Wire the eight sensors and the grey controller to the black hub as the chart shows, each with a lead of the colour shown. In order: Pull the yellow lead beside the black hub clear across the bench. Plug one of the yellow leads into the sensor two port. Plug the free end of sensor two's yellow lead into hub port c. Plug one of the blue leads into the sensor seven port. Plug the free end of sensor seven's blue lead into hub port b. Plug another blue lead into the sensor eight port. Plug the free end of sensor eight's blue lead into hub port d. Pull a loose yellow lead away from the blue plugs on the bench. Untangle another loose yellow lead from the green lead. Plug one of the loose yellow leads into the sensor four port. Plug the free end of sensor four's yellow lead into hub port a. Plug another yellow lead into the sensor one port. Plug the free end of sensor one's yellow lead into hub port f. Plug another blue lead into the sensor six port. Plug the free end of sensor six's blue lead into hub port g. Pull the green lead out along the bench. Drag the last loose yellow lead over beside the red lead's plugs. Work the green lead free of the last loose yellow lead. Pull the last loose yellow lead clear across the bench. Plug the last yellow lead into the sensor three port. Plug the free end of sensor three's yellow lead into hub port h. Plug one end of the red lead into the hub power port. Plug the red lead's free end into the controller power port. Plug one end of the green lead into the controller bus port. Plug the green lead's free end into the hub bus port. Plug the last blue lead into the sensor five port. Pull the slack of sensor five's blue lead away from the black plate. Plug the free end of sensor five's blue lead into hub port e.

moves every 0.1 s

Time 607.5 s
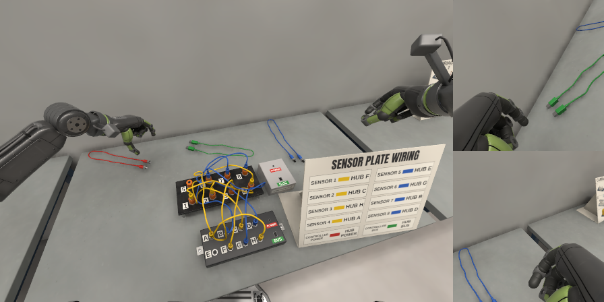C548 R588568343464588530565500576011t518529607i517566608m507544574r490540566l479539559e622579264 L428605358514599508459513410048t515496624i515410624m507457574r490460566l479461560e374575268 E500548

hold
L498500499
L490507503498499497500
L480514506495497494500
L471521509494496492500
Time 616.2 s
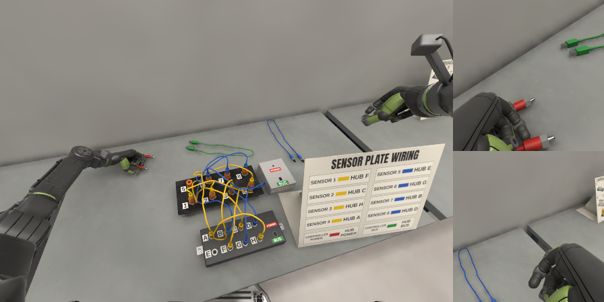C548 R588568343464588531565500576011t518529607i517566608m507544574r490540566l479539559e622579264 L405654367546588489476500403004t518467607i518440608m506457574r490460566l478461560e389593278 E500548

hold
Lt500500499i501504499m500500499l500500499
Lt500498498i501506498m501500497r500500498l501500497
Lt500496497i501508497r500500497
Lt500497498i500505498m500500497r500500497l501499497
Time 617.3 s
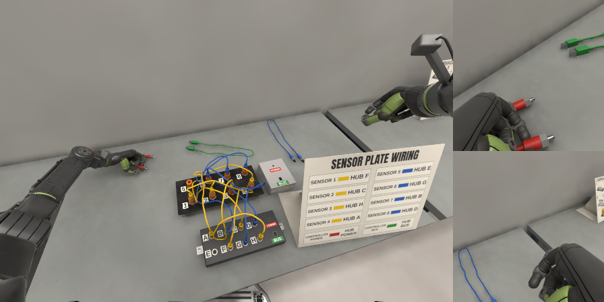C548 R588568343464588531565500576011t518529607i517566608m507544574r490540566l479539559e622579264 L405654367546588489476500403002t518466606i519442607m506456567r490459560l479460554e390593278 E500548

L501486499t500492496i501509496r500499499
L501471499t501490495i502511494m500500498r500499498
L501458497502501500500t500494497i501507497m500500498l500499498
L502450495503502500500t501495498i501506498m500499498r499499498
L505448488507504500500t501494497i501506497
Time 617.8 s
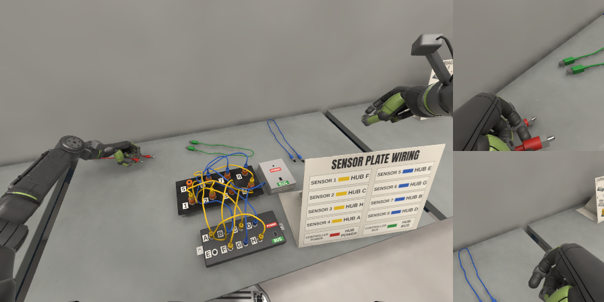C548 R588568343464588531565500576011t518529607i517566608m507544574r490540566l479539559e622579264 L406638365545589490475502403002t518466606i518442608m506455564r490458557l478458552e383588273 E500548

L508450482511507500500t501492496i502508495m500500499r500499499
L510456477514509500500t501490495i502510494r500499499e479485470
L510460475515509499500t501489495i502511494e480482469
L508466475516509500500t501488493i502512493e483483468
L505471476517508502500t502486492i503513492
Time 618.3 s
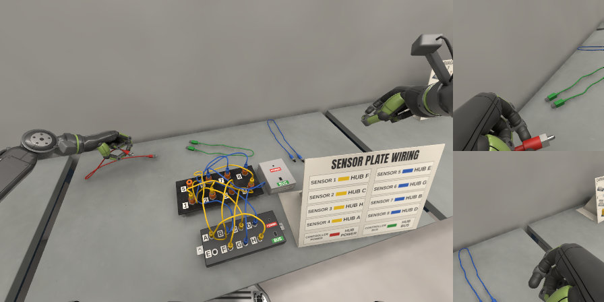C548 R588568343464588531565500576011t518529607i517566608m507544574r490540566l479539559e622579264 L410615355544590507461526412002t518466606i519443607m507455563r490457556l478458551e371579256 E500548

L501478477516507503500
L498484479516506504500
L496491481516504505500
L494496484515503506500e496492475
L493499484514502507500e501507475
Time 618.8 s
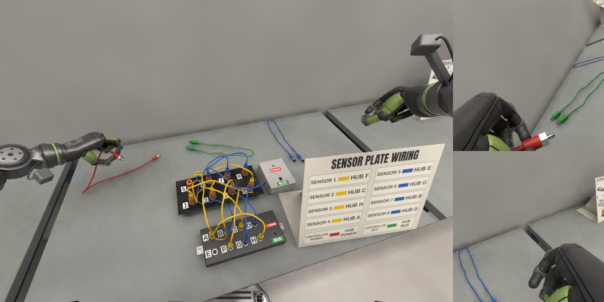C548 R588568344464588531565500576011t518529607i517566608m507544574r490540566l479539559e622579265 L408607345537588531449547428001t518465605i519443607m507455563r490457556l478458551e366570241 E500548

L492500483514501509500t501488494i503512493e505518471
L491500482514501511500t500490495i502510494e508522470
L491499482514500511500t501488494i503512493e510521471
L491499483513499512500t501486493i503513492
L491500484512499514500
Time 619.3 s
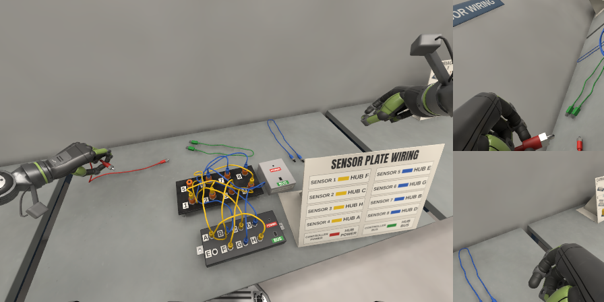C548 R588568344464588530565500576011t518529607i517566608m507544574r490540566l479539559e622579265 L403607337519582554439553441001t518465606i518443607m507455563r490457556l478458551e370580224 E500548

L492500484511499515500t501491496i502509495
L492499484510499515500t500495498i501506497m500500499
L490498483509498515500
L488497483509498515500
L487496482508499516500e513506476
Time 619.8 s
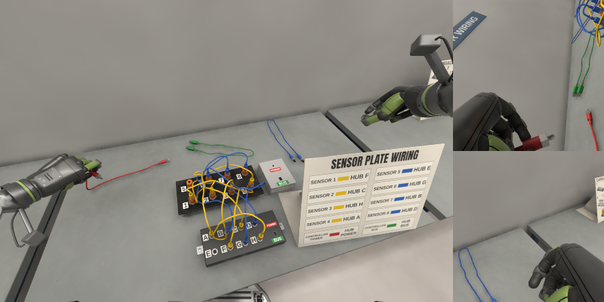C548 R588568344464588531565500576011t518529607i517566608m507544574r490540566l479539559e622579265 L396607329495572569427544448002t518466606i518443607m507455562r490457556l478458551e377586210 E500548

L486494481507499517500e512502477
L484493481506499517500e512501478
L483492480505499517500e515505480
L482491480504500518500e520514481
L481491480504499518500e520513484
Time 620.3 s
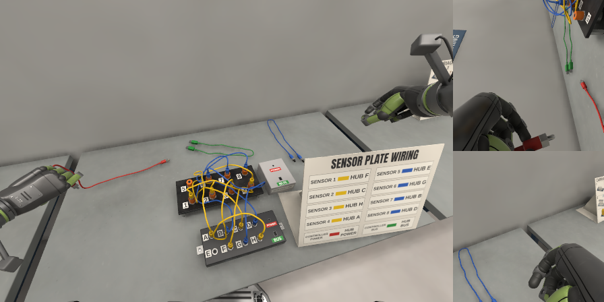C548 R588568344464588531565500576011t518529607i517566608m507544574r490540566l479539559e622579265 L386603318472558576416523451002t518466606i518443607m507455562r490457556l478458551e386590199 E500548

L481491481504499517500t501493496m500500501e518508484
L481492480504499517500t501494497e521513487
L484493483504499515500e520515491
L488494487503499512500e514509493
L492496493501500507500
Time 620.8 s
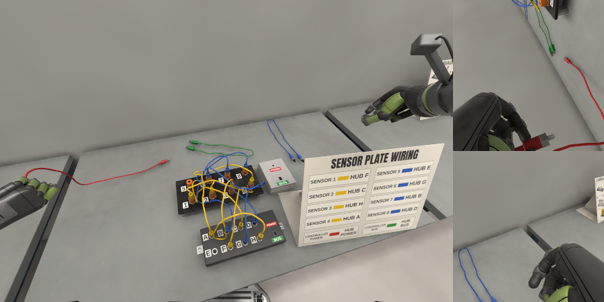C548 R588568344464588531565500576011t518529607i517566608m507544574r490540566l479539559e622579265 L376598309455542579413502450002t518466606i518443607m507455563r490457556l478458551e396596192 E500548

L497498498500500503500
L499500500
L500500500
hold
hold
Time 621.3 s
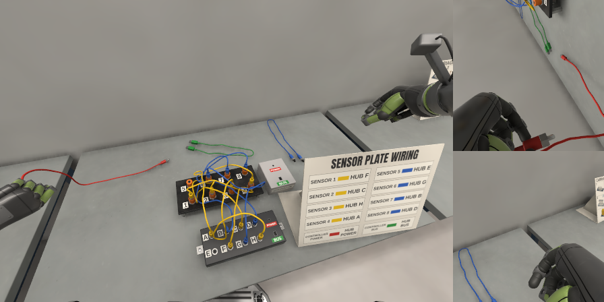C548 R588568344464588531565500576011t518529607i517566608m507544574r490540566l479539559e622579265 L375598308454540579413499450002t518466606i518443607m507455563r490457556l478458551e396596192 E500548

hold
L500499501
hold
hold
hold
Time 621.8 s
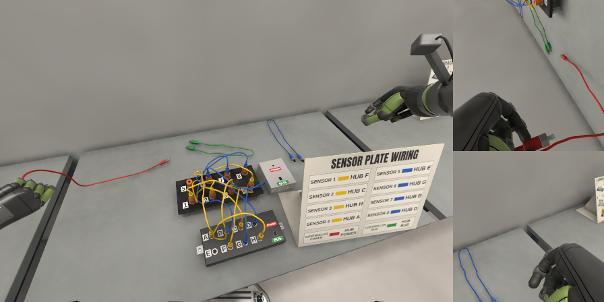C548 R588568344464588531565500576011t518529607i517566608m507544574r490540566l479539559e622579265 L375598308454540579413499450002t518466606i518443607m507455563r490457556l478458551e396596192 E500548

hold
B495497500
B484491500
B471484500
L504496494 B460478500
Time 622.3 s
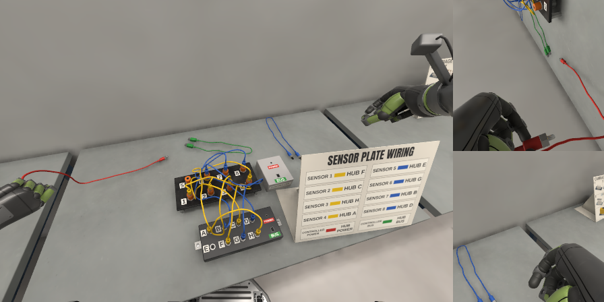C549 R588568343464589530565500576011t518529607i517566608m507544574r490540566l479539559e623578262 L376598307455541579413500450002t518466606i518443607m507455563r490457556l478458551e398596189 E500548

B452474499
B449472499
B451473500
B457476500
B465481500
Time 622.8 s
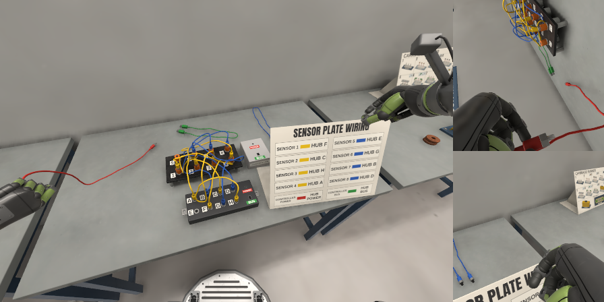C548 R588568344464588531565500576011t518529607i517566608m507544574r490540566l479539559e621579267 L375597309454540579413500450002t518466606i518443607m507455563r490457556l478458551e395596193 E500548

B477487500
B490494500
hold
hold
hold
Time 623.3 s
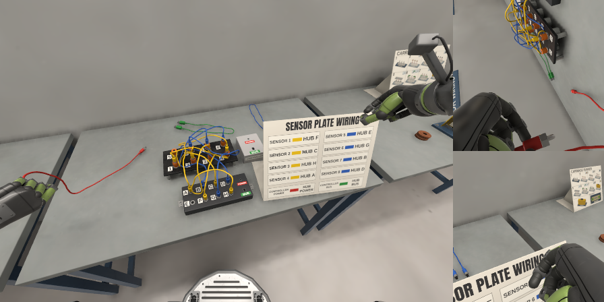C548 R588568344464588530565500576011t518529607i517566608m507544574r490540566l479539559e621579265 L375598309454541579413499450002t518466606i518443607m507455563r490457556l478458551e395596192 E500548

hold
hold
hold
hold
hold
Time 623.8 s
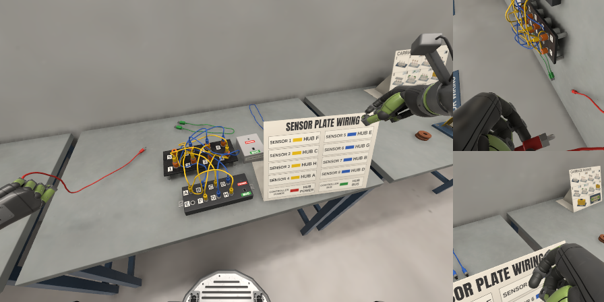C548 R588568344464588531565500576011t518529607i517566608m507544574r490540566l479539559e621579265 L375597309454540579413500450002t518466606i518443607m507455563r490457556l478458551e396596192 E500548

hold
hold
hold
hold
L513499507498500498500
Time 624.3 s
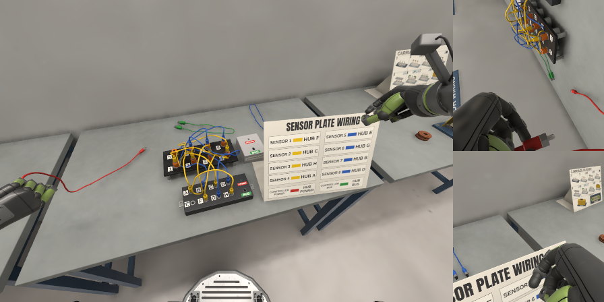C548 R588568344464588531565500576011t518529607i517566608m507544574r490540566l479539559e622579265 L375598309454540579413500450002t518466606i518443607m507455563r490457556l478458551e396596192 E500548

L527500515496500497500
L538500521494500496500
L545500525493501495500
L548500526493501494500
L548500526493500494500t500492496i501508496
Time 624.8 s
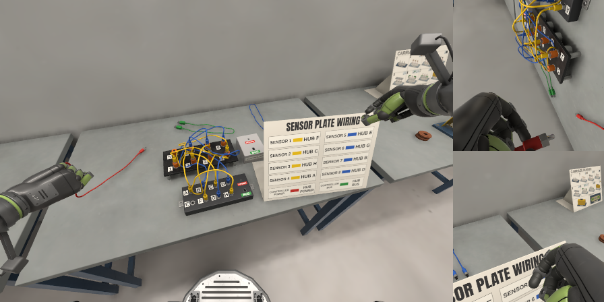C548 R588568344464588531565500576011t518529607i517566608m507544574r490540566l479539559e622579265 L396598320459553575413501451002t518466606i518443607m507455563r490457556l478458551e385593203 E500548

L547500526492500494500t501490495i502509495
L546499525493501494500t501489494i502510494e479498557
L542500523493501494500t501487493i502512493e484496555
L538500521493501495500t501486492i503513492e485488553
L535500520493501495500e490487552
